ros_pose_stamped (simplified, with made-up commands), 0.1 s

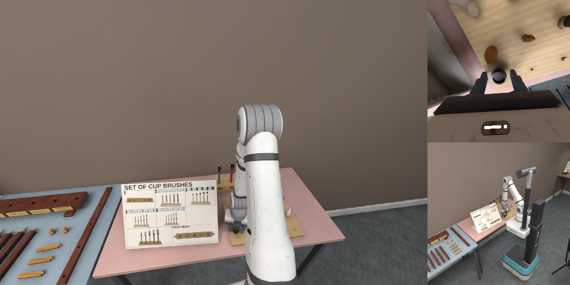R 389 -61 41, -1 0 -100, -37 -93 0, 51. Base. Camera 10 131 819, 81 -18 -56, -22 -98 0
pose: {position: {x: 0.3895, y: -0.0612, z: 0.0406}, orientation: {x: 0.982, y: -0.188, z: -0.003, w: 0.001}}
gripper: {position: 0.0508}
base: {forward: 0.0000, left: 0.0000, turn_left: 0.000}

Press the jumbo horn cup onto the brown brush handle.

pose: {position: {x: 0.3896, y: -0.0612, z: 0.0413}, orientation: {x: 0.982, y: -0.188, z: -0.003, w: 0.001}}
gripper: {position: 0.0108}
base: {forward: -0.0002, left: 0.0000, turn_left: 0.000}
